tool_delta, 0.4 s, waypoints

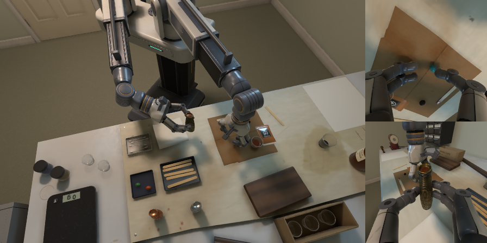R 6 614 349, 90 34 -26, -28 0 -96, 20, tips 0 -19 144, 12 17 146, -12 19 146. L 175 707 328, -1 100 0, -70 -1 71, 30, tips 0 24 129, 12 -23 131, -12 -23 131. Camera 728, -2 87 50, 100 3 0

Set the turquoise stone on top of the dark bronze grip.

R500500500500500500486t500521490i500482492m500479491 L500515486500500500501t500500500i500500500m500500499
